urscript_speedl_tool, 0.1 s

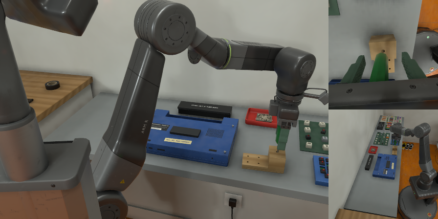R 309 514 751, -4 100 1, -26 0 -97, 68. Base. Camera 1438, -3 47 88, 100 5 0

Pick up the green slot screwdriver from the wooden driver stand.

speedl(in_tool([0.000, 0.000, 0.000, 0.00, 0.00, 0.00]), a=5)
rq_move(191)
set_base([0.000, 0.000, 0.00])
